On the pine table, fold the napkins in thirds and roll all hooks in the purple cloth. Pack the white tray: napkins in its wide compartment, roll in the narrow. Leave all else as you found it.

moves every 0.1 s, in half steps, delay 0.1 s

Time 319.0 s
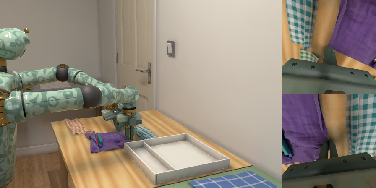C512 R487625584500600500592500540008e451558523 L471625622524597510411526462000e395553646

hold
R499498498500500500505
R497494500 L499502498
R497486500500500500504
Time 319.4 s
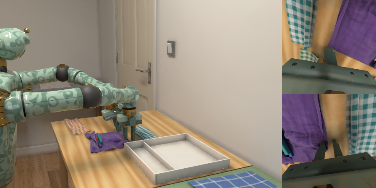C512 R487625584500600499592500539025e451558523 L471625622524597510411526462000e395553646

R496476498
R495468496
R492460496
R490458497
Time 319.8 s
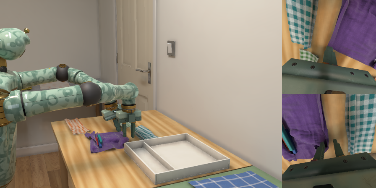C512 R486618584500600500592500540029e451554521 L471625622524597510411526462000e395553646

R493472498
hold
hold
hold
R484500482506500495497
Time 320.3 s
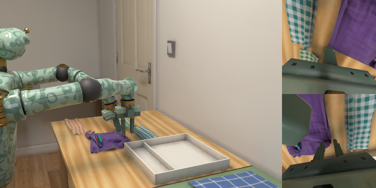C512 R485615583500600500592501540029e451552521 L471625622524597510411526462000e395553646

R469500466513500490500 L500500500
R461498459517500489497 L499500498
R462498464515500491500
R466500469512498493497
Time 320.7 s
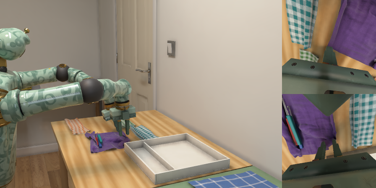C512 R479616577506599508592491539023e456549502 L471625622524597510411526462000e395553646

R469502473511498494500
R473504478508500494497
R477504483506500495500
R479510489503500498497
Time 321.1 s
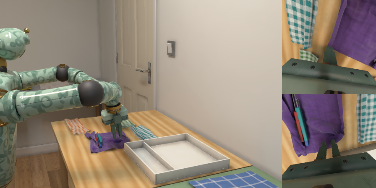C512 R473616572511598515591483539017e457549493 L471625622524597510411526462000e395553646

R481520492502500496500
R484528495502500496497
R486532495
R489528496502500499497 L500502500
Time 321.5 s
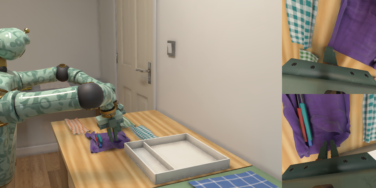C512 R469621570514597517590480539011e458552491 L470625622524597510411526462000e395553646

R493520498
R500510500499500498497 L498500501
R510506503
R521502504
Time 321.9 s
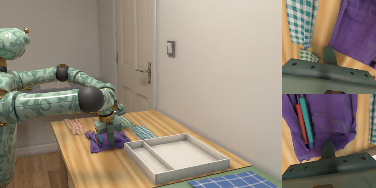C512 R469625570515597517590479539000e458553491 L470625622524597510411526462000e395553646

R529500505
R538498506
R542500508
R539500508
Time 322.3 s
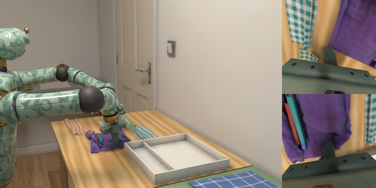C512 R475625571515597517590480539000e458554493 L470625622524597510411526462000e395553646

R536500507
R533500507
R532500506
R531500504
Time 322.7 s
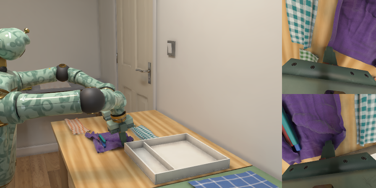C512 R483625573515597517590480539000e458555496 L470625622524597510411526462000e395553646

R529500505
R529500505
R529500505 L500502500
R529500505
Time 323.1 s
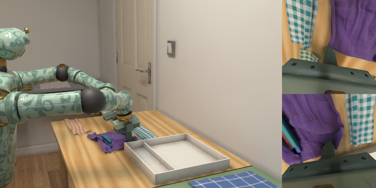C512 R490625574515597517590480539000e458557499 L470625622524597510411526462000e395553646

R528500506 L499500498
R529500505
R529500505
R526500505 L500502500
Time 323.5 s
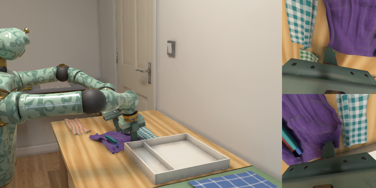C512 R496625575515597517590480539000e457558502 L470625622524597510411526462000e395553646

R521496504
R514488502 L500500500
R507476502
R503460500
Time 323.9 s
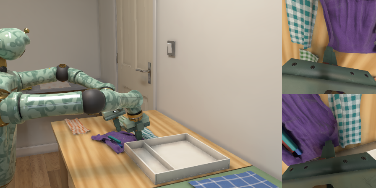C512 R500624575515597517590480539000e457557504 L471625622524597510411526462000e395553646

R500452500
R500468500
hold
hold
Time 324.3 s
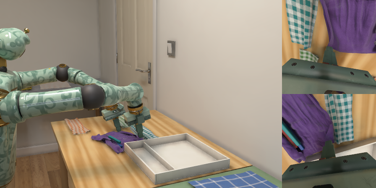C512 R500616576515597517590479539000e457554504 L471625622524597510411526462000e395553646

R477496490498500504500
R457492480496500508500
R450490475496500508500
R450494475496500511500
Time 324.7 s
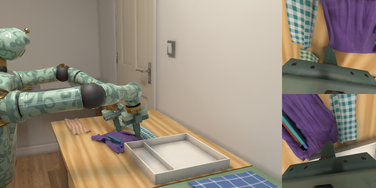C512 R495615573512598516591483539000e457552499 L471625622524597510411526462000e395553646

R453496476496500511500
R456498479496500508500
R458498479496500508500
R461500479496500508500
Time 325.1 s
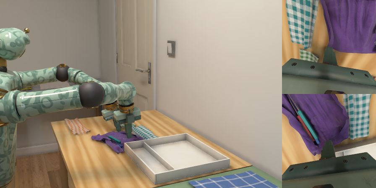C512 R485615568506599513591490539000e458550494 L471625622524597510411526462000e395553646

R466504479495496506500
R466508479494490505500
R467514477492484506500
R468520479491480505500
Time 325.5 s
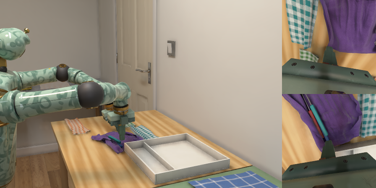C512 R477616564501600509590495544000e458550491 L471625622524597510411526462000e395553646

R477522483492480503500
R483520488496486501500
R492518493497492500500
R498516497
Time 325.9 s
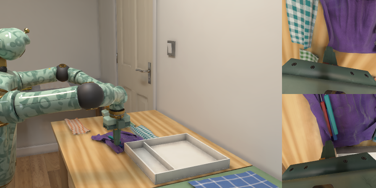C512 R473621561498600505584499555000e458551490 L471625622524597510411526462000e395553646

R498514501
R498512501
R500516500
R500520500 L500502500
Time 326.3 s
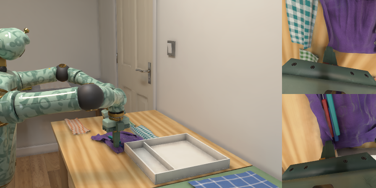C512 R473623561498600504583499555000e458551491 L470625622524597510411526462000e395553646

hold
R500520500
hold
hold
R499516498
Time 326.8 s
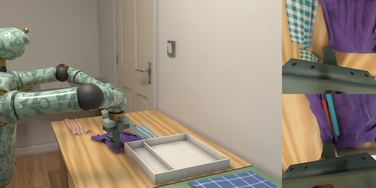C512 R473623561499600505583499555000e458551491 L470625622524596510411526462000e395553646

R499510498
R499506498
R499504498
R496502498
R494502499500502500500
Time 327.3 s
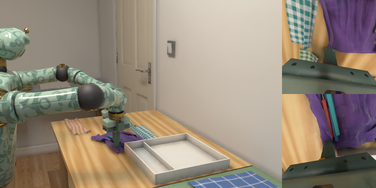C512 R473623561498600504583499555000e458551491 L470625622524597510411526462000e395553646

R489500499500504500500
R483500498501508502500 L500500500
R480500498501508502500
R477500500498508501500
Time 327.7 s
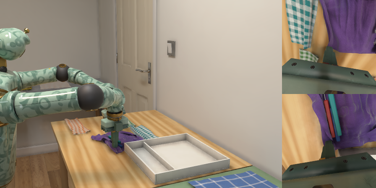C512 R471623560498600505585499552000e458551489 L470625622524597510411526462000e395553646

R476500501498510501500
R476500501500510500500
R476500498500510500500
R476500498500510500500
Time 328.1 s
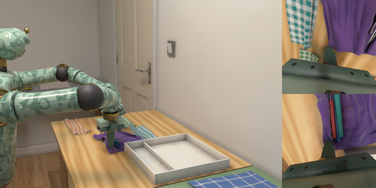C512 R466623561498600504589499546000e458551489 L471625622524597510411526462000e395553646

R476500501500510500500 L498502501
R474502502500510503500
R474502502500510503500
R477500503500508500500
